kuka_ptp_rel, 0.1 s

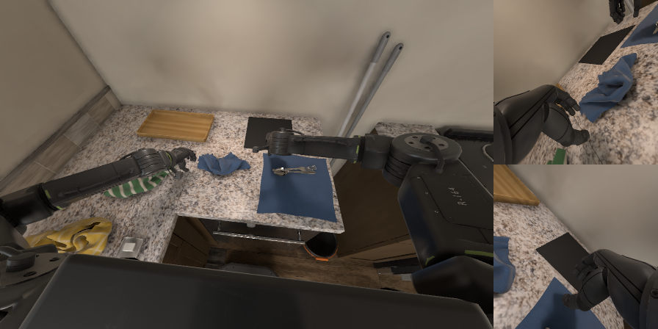R joints 79 25 -105 92 31 -59 86, 591 -39 1012, 12 1 -99, 99 9 12, 35, tips 12 16 104, 18 63 105, 3 63 105, -10 63 102, -23 66 92. L joints 32 71 -59 117 30 -40 49, 487 273 1003, 14 -4 -99, -96 24 -15, 35, tips 12 -16 104, 18 -63 105, 4 -63 106, -11 -63 102, -23 -65 92. Torso joints 881. Base. Head 6 54. Camera 127 9 1541, 58 6 -81, 10 -100 0

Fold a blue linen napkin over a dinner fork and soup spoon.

R: PTP_REL {A1 0.01, A2 -0.84, A3 -0.04, A4 -0.80, A5 0.36, A6 1.20, A7 -1.32}
R: GRIP(34.8)
L: GRIP(34.9)
